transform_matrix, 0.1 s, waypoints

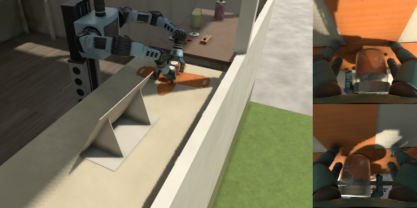R 454 10 22, 6 42 -91, -99 13 -1, 98, tips 19 -57 132, 19 57 131, -19 57 131, -19 -57 131. L 475 151 22, -5 -42 -91, 99 -12 0, 96, tips 19 57 131, 19 -56 131, -19 -57 131, -19 57 131. Base. Camera 857 -1457 905, -24 78 -58, 95 30 1
right matrix: -0.110 -0.992 0.063 0.454 -0.900 0.126 0.417 0.010 -0.421 -0.011 -0.907 0.022; gripper: 0.098; thumb: 0.019 -0.057 0.132; index: 0.019 0.057 0.131; middle: -0.019 0.057 0.131; ring: -0.019 -0.057 0.131
left matrix: 0.109 0.993 -0.047 0.475 0.902 -0.119 -0.415 0.151 -0.418 0.003 -0.908 0.022; gripper: 0.096; thumb: 0.019 0.057 0.131; index: 0.019 -0.056 0.131; middle: -0.019 -0.057 0.131; ring: -0.019 0.057 0.131
base: 0.000 0.000 0.000

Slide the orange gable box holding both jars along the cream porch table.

right matrix: -0.109 -0.993 0.055 0.445 -0.901 0.122 0.416 0.007 -0.420 -0.004 -0.908 0.027; gripper: 0.095; thumb: 0.019 -0.055 0.132; index: 0.019 0.057 0.132; ring: -0.019 -0.056 0.132
left matrix: 0.111 0.992 -0.052 0.466 0.899 -0.123 -0.421 0.148 -0.425 0.000 -0.905 0.026; gripper: 0.094; thumb: 0.018 0.054 0.132; ring: -0.019 0.058 0.131
